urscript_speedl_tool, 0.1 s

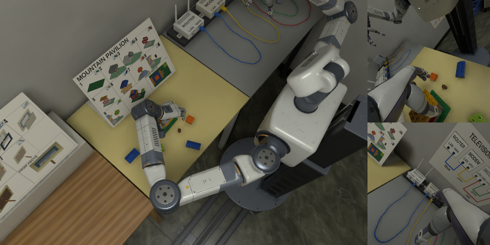R 337 997 960, 0 100 0, -83 0 56, 96, tips 15 -12 123, 21 106 124, 4 106 125, -13 107 122, -28 104 102. L -43 1156 487, -1 100 3, -88 1 -47, 81, tips 15 1 125, 24 -95 125, 6 -95 125, -10 -40 66, -22 -39 59. Base. Camera 1252, 0 92 39, 100 0 0

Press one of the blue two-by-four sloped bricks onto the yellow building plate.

speedl(in_tool([0.000, 0.000, 0.000, 0.00, 0.00, 0.00]), a=5) # right
rq_move(0) # right
set_thumb([0.000, 0.000, 0.000]) # right
set_index([0.000, 0.000, 0.000]) # right
set_middle([0.000, 0.000, 0.000]) # right
set_ring([0.000, 0.000, 0.000]) # right
set_little([0.000, 0.000, 0.000]) # right
speedl(in_tool([0.152, -0.087, 0.034, -0.01, 0.06, 1.11]), a=5) # left
rq_move(40) # left
set_thumb([0.000, 0.000, 0.000]) # left
set_index([0.000, 0.000, 0.000]) # left
set_middle([0.000, 0.000, 0.000]) # left
set_ring([0.000, 0.000, 0.000]) # left
set_little([0.000, 0.000, 0.000]) # left
set_base([0.000, 0.000, 0.00])
